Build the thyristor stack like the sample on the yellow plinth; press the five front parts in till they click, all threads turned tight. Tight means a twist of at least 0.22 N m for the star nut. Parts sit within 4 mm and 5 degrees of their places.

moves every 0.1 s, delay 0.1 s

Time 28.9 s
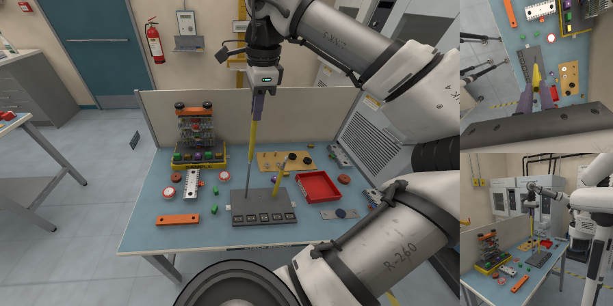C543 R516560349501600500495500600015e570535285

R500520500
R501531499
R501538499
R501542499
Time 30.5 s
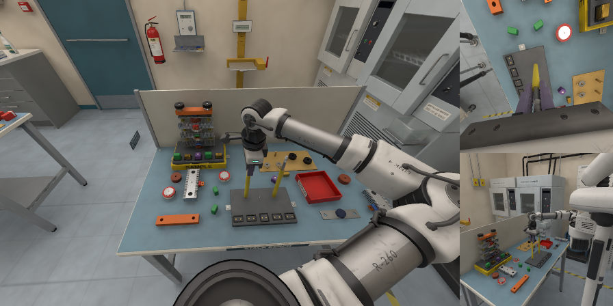C544 R516617349500600501495499600015e581561285

R500504498
hold
hold
hold
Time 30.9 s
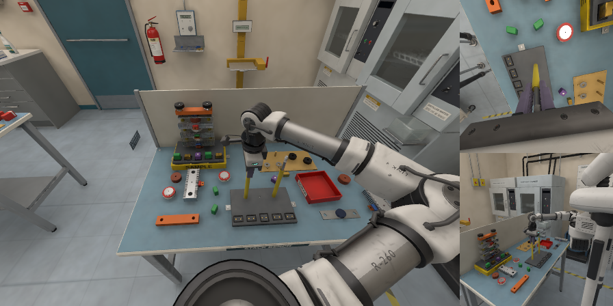C544 R516619349500600501495499600015e581562285

hold
hold
R501499498499500500510
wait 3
R500498499
hold
R500499501
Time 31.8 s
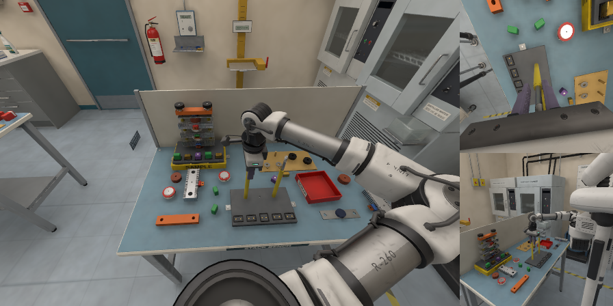C543 R516619348500600500495500600025e581562285

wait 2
R500500500
hold
R500498500500500500540
R500489500500500500540
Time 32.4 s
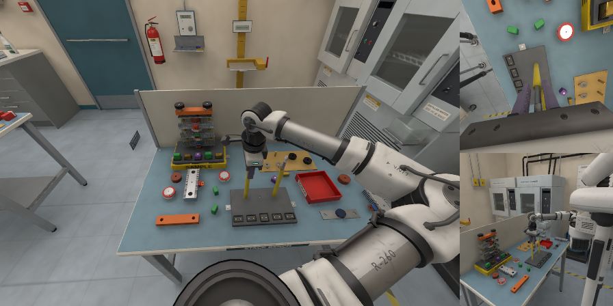C543 R516619348500600500495500600025e581562285

R498478500500501500540
R490468503500504500540
R480467506500507500529
R466482511500512500500
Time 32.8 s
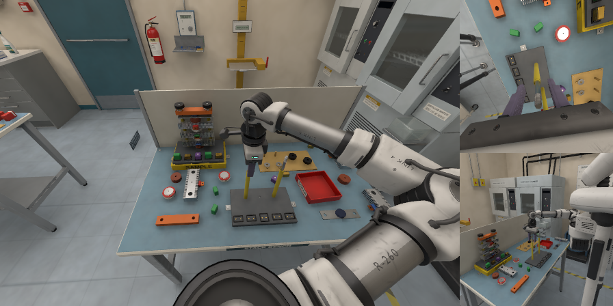C543 R514610349500600500497500600053e579557286

R455502514500517500500
R448517517500519500500
R445525518500520501500
R444528518500521501500
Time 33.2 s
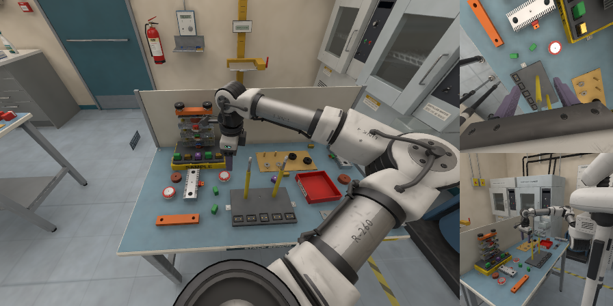C543 R497609355501600500520500598068e569552300

R444528518501521501500
R444528518501521501500e458511540
R444528518500521501500
R444529518500521501500
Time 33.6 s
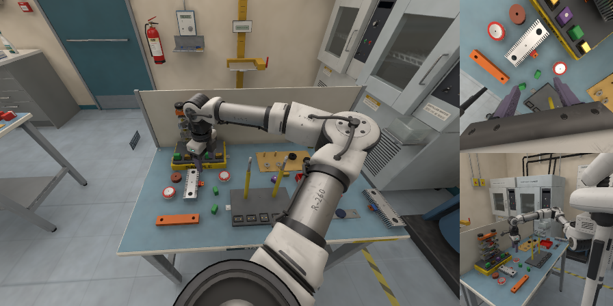C543 R473621362501600500549500587068e552554319

R444529518501520501500
R444529518501520501500
R447531518501520501500
R457537515501516501500
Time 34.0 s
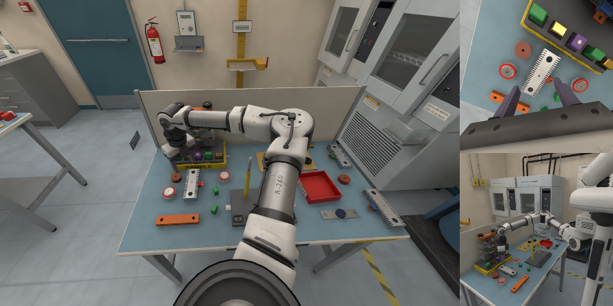C543 R449633370501600499573500569068e530560332

R469543511500511501500
R483537506500506501500
R494527503
R500513501
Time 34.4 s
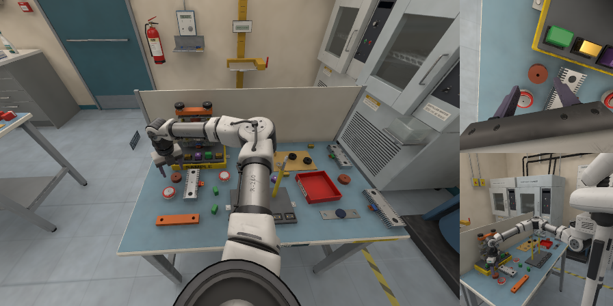C544 R435649374500600499584500555068e516570337

R501505500
hold
hold
hold
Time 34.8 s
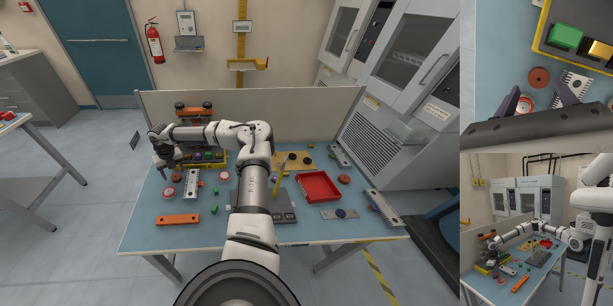C543 R435653374500600500584500555068e515572338

R502504503500501500500
R503509506
R502513505
R500514503
R500513501
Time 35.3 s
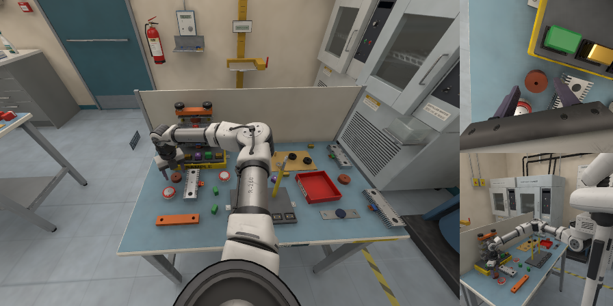C543 R436656376500600500584500554068e515573338

R500511500
R500506499
hold
R500500500
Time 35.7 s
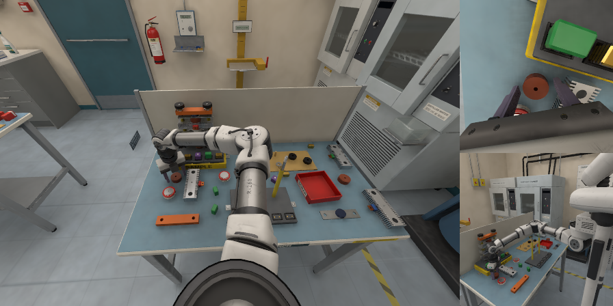C543 R436661376500600500584500554068e515576338

hold
R500500500500500500467
hold
R500500500
hold
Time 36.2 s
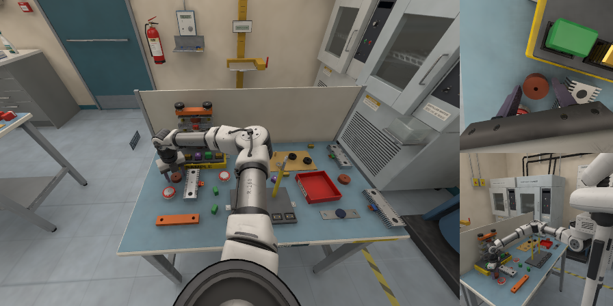C543 R436661376500600500584500554054e515576338

hold
hold
R500499500
R500489500
R500477500
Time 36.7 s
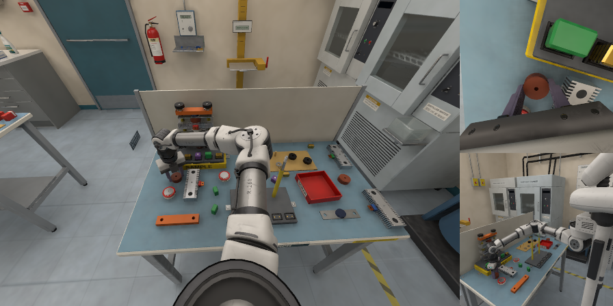C543 R436660376500600500584500554047e515576338

R502461499
R506448497500502500500
R514442496500505500500
R521443493500508500500
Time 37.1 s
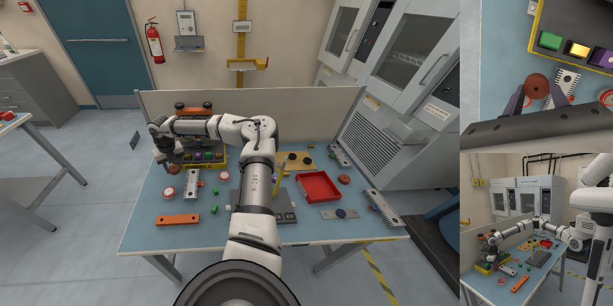C543 R438642375500600500585500552047e517567337

R530448491500512500500
R538454488499515500500
R546461486499518500500
R551467485499520499500e545487475
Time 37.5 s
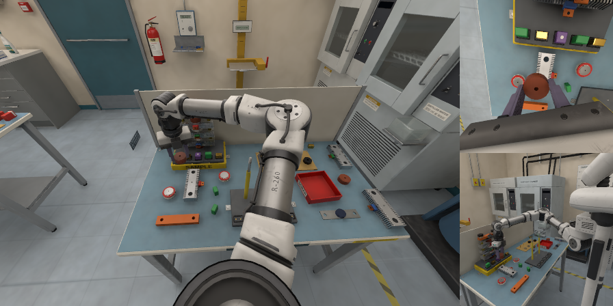C543 R451620371499600501594500535047e530554330

R554472484499521499500e547497474
R555474484499522500500e545494469
R555474484499522500500e544499468
R555474484499522500500e541502467
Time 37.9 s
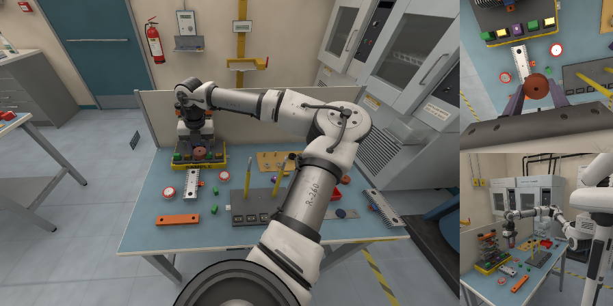C544 R474608365500600501600500505047e549549318

R555475485499522500500e537496463
R555474485500522500500e533490458
R556473484500522499500
R556475484499522500500
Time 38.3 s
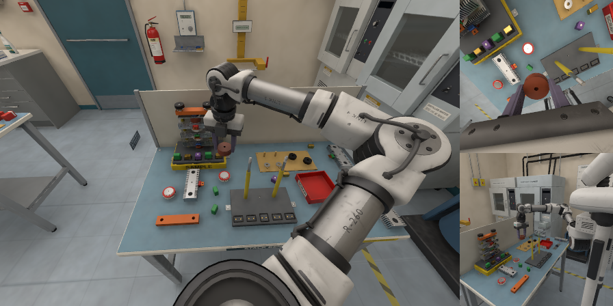C543 R497596358500600501596501473047e565547302

R556481484499523500500
R556490485500523500500
R549508487500519500500
R539526490499515500500
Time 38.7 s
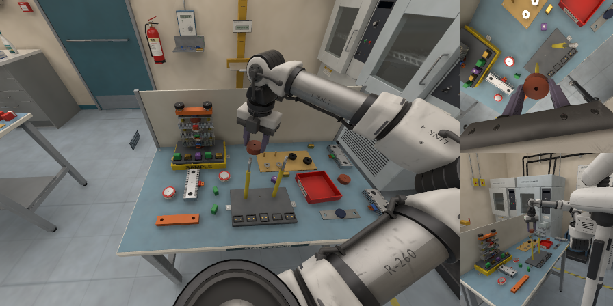C543 R521590351500600501582501443047e576544283

R525545494499510500500
R514557497500505500500
R506561498e510530499
R502561499e508531503
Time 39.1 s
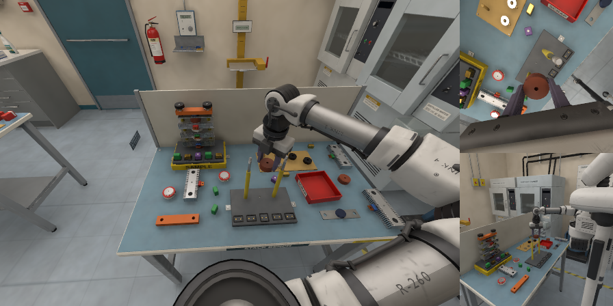C543 R531610348500600500575500433047e582551274

R500562501e506530506
R500561501e504529507
R500558500
R500552500
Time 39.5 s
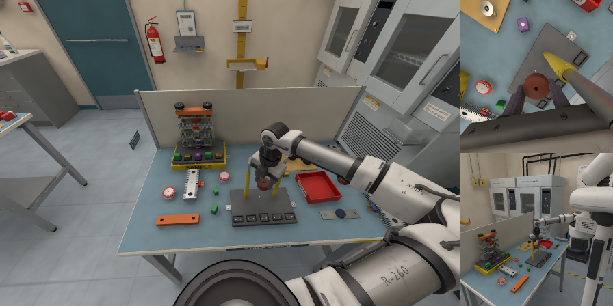C543 R531637348500600500575500433047e585565276

R500539500
R500525500
R500511500
R500503500500501500500
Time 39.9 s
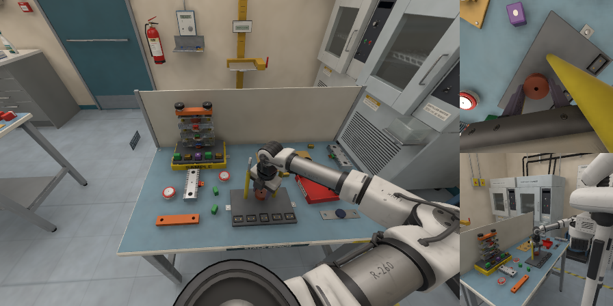C543 R530653348500600500575500434047e585573278

hold
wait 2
R499500501
R499502502
R499504502
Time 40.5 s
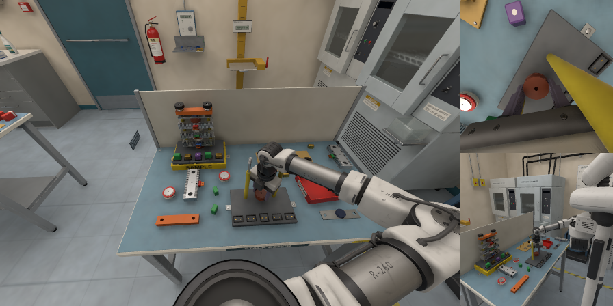C543 R530653349500600500574500433047e585574279

R500505501
R500506500
R500506500
hold
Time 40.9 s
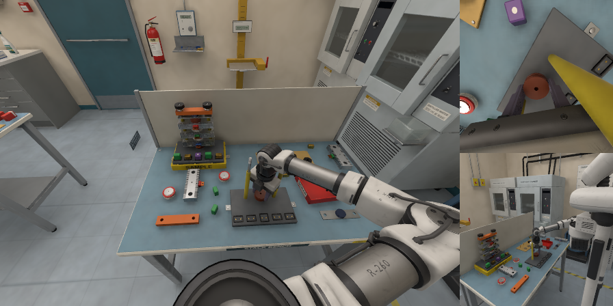C543 R530655349500600500574500433047e585575279

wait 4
R500500500500500500510
R500499500
hold
hold
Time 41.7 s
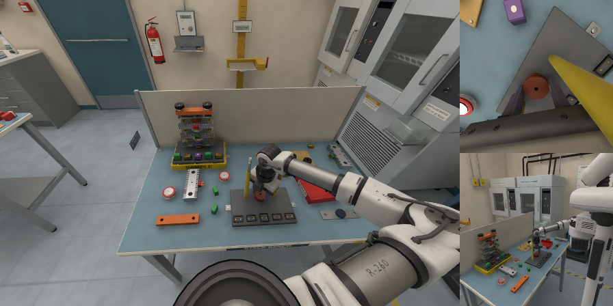C543 R530656349500600500574500433047e585575280

hold
hold
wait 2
R500489500500500500540
R499476500500500500540
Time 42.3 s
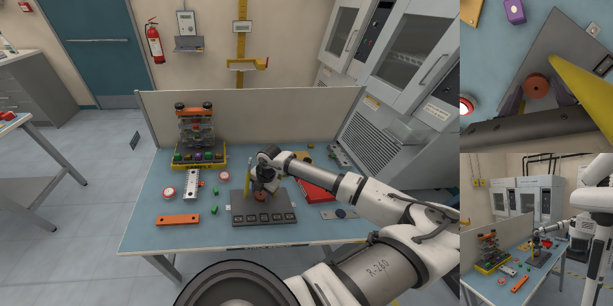C543 R530655349500600500574500433057e585575280

R500461499500500500540
R500450499500500500540
R501442499500501500540
R504440499500503500500e498473490
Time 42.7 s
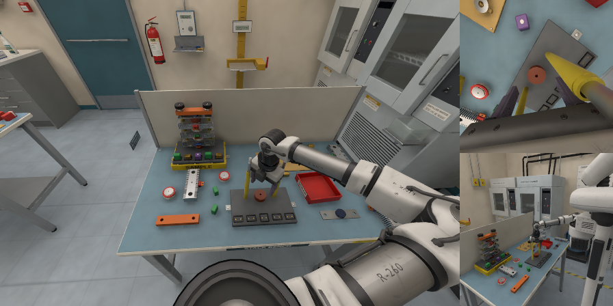C543 R530637349500600500574500433082e585567277

R515444498500508500500
R528452497500515500500
R543470496500524500500
R554489494499531501500
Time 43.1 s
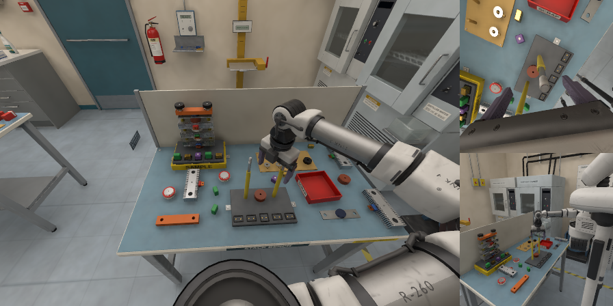C543 R539615348500600501562501422101e584556271

R560505493500534501500
R561514493500534500500
R560519493500534500500
R560520494500534500500e504510483
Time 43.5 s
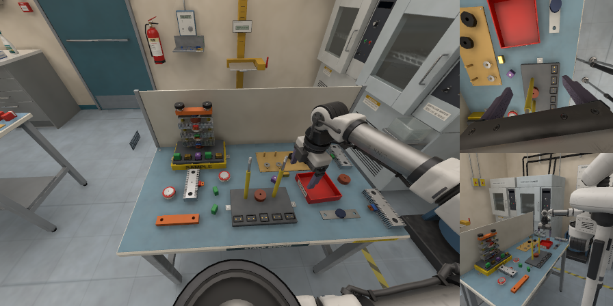C543 R564617345500600500517500401101e586554258

R560521494500534500500e504512486
R559520494500534500500e503511489
R560520493500534500500e503512493
R560519493500533499500
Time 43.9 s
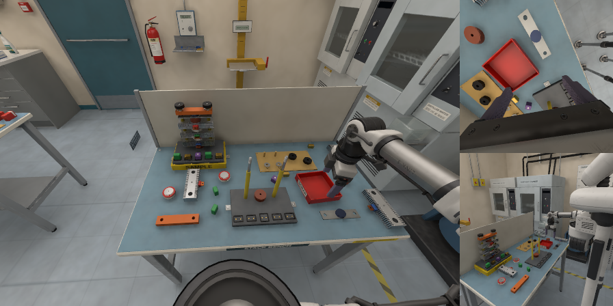C543 R589626342499600500467500406101e588559252

R560520493501533499500
R559520494501533500500
R559519494501534500500
R560519494500534500500
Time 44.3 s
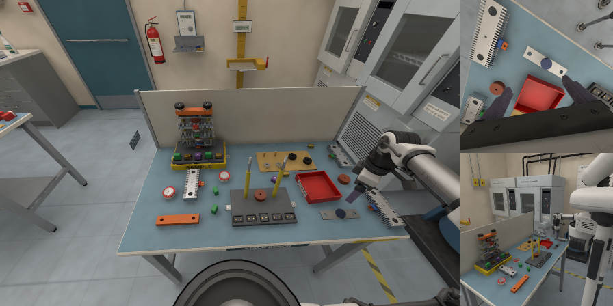C543 R614635339499600500426499433101e589564251

R560519494500533499500
R558520495501532499500
R552518496501529499500
R543517496501524500500
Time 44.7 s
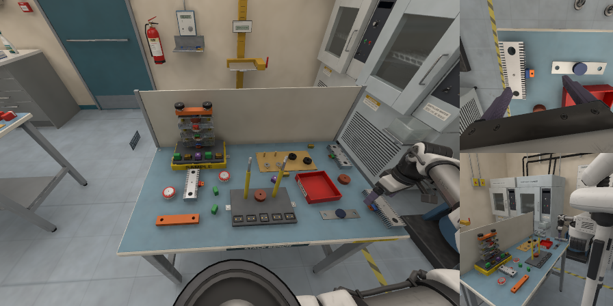C543 R639644335500600500403500476101e589571259

R527517498500515500500
R512517500500507499500
R503511502
hold
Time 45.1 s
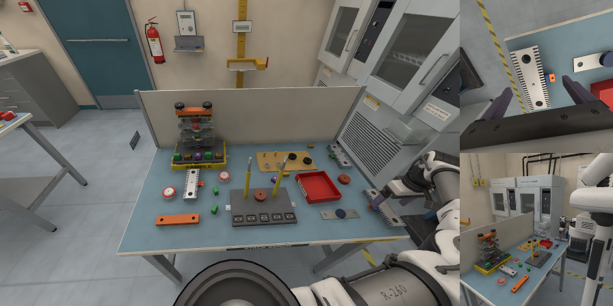C544 R649651334500600500400500496101e588578268

hold
hold
hold
R497505504500499500500
R496512507500498500500
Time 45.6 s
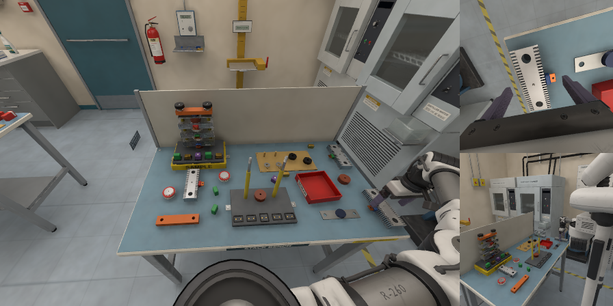C543 R649651334500600500400500495101e588578268

R497520507
R499523503
R500520500
R500515500
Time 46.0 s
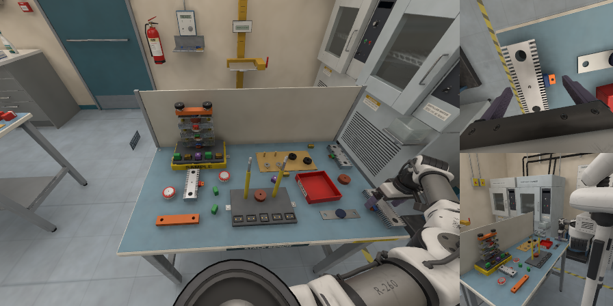C544 R648659337500600500400500494101e587582271

R500507500
R500503500
hold
hold
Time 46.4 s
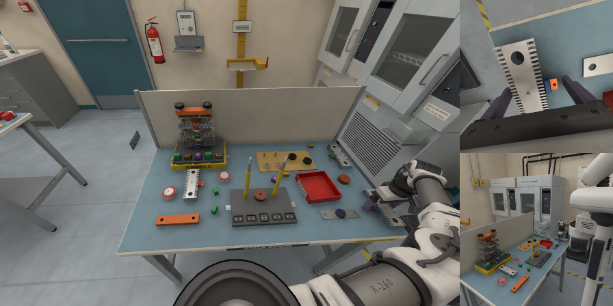C543 R648663337500600500400500494101e587585272

R500500500500500500467
hold
hold
hold
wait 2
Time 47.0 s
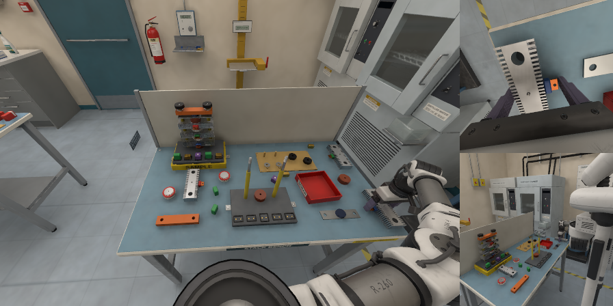C543 R648663337500600500400500494081e587585272

R500498500
R500489500
R499476500
R497458500500499500500
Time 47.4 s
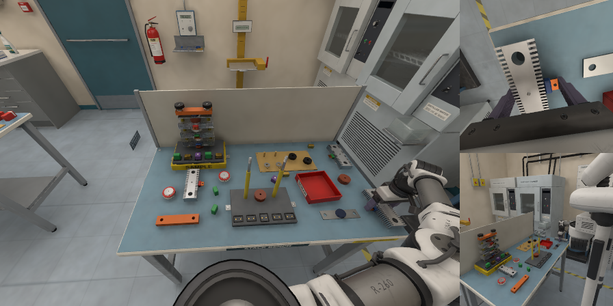C544 R647662336500600500400500494081e587584271

R494444500500498500500
R486439500500495500500
R477441501500491500500
R467446501500488500500
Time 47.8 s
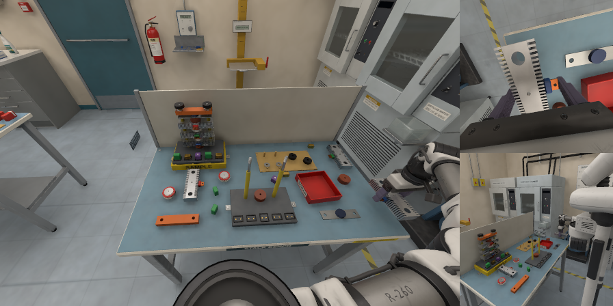C544 R645641337500600500400500490081e588572266

R458452503500485500500
R450460503499481500500
R445466503499479500500e497480480
R443471503500478500500e497483482
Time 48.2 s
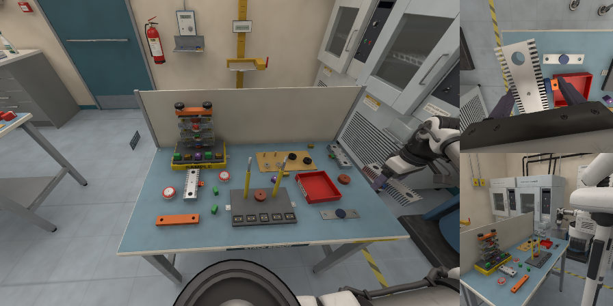C543 R628621338500600500405500469081e587559257

R442473504500478500500
R441474504500478500500
R440474504499478501500
R441474503499478501500
